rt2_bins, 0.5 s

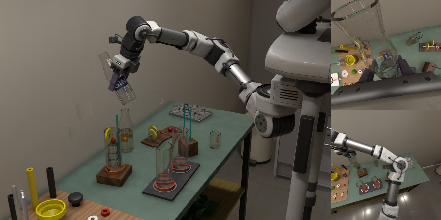R 764 142 1221, 41 5 -91, 4 -100 -3, 58. Base. Camera -40 1275 1701, 44 -81 -39, -88 -47 -1

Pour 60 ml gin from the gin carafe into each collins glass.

0 207 166 116 116 94 73 143 128 128 128
